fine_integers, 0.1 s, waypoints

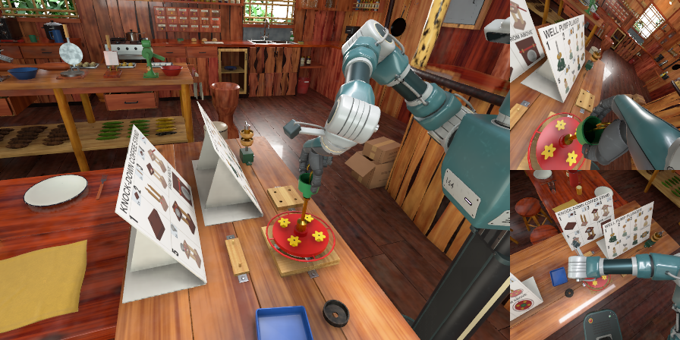R 472 20 234, 1 1 -100, 18 -98 -1, 46, tips 15 14 124, 24 75 126, 7 75 125, -10 43 56, -22 42 51. Base. Camera 587 576 593, 3 -85 -52, -100 -6 4
47180,2004,23425,-31224,-2778,-92,4583,1461,1387,12424,2393,7455,12555,742,7484,12452,-1012,4325,5557,-2208,4208,5106,0,0,0

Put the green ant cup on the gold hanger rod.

46967,2218,23286,-30941,4717,74,3173,1599,3249,12142,2274,6624,12426,693,6366,12117,-1023,4351,5531,-2134,4124,5072,-3,19,8
